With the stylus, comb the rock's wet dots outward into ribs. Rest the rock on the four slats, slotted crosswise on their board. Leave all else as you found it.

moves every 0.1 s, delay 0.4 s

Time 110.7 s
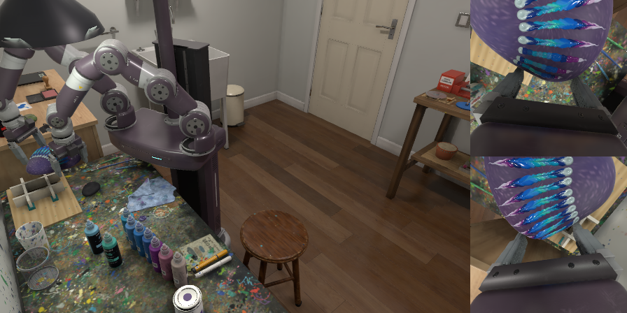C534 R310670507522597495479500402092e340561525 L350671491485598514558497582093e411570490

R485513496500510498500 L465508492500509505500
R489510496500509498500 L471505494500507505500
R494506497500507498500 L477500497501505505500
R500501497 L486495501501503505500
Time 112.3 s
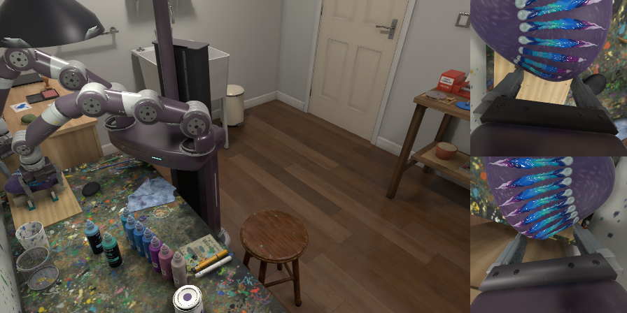C534 R290688506520597490456500410092e323578524 L326689481488598518576497565094e393600482

R507506497 L495505504
R508504497
hold
L496502504500500502500
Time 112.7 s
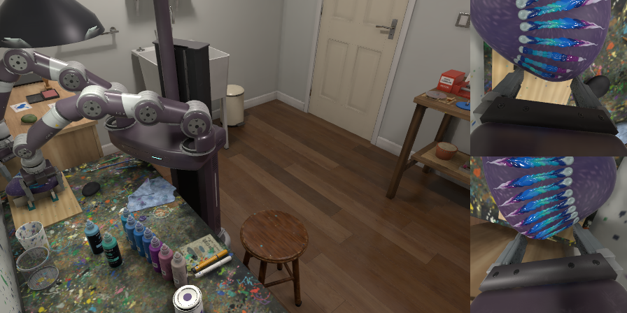C534 R290691506519598490456499410092e321581523 L325692481487597518576498565093e393603482

R508503496499502498500
hold
hold
R505502498 L499500502
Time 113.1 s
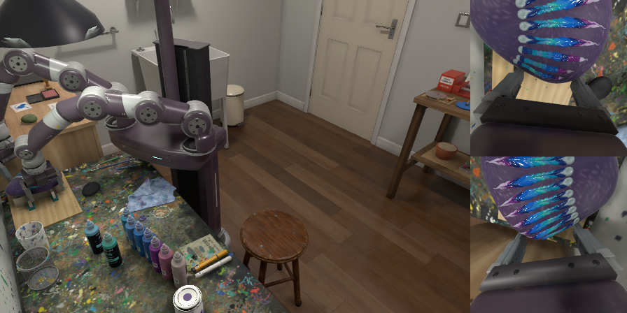C534 R290692506520597490456500410092e320582523 L325693481486597519576499565093e392604482

R502501500 L502499500
R498498503 L506496497
R494491505 L510489495
R496478505 L509477496
R501466503 L507466499
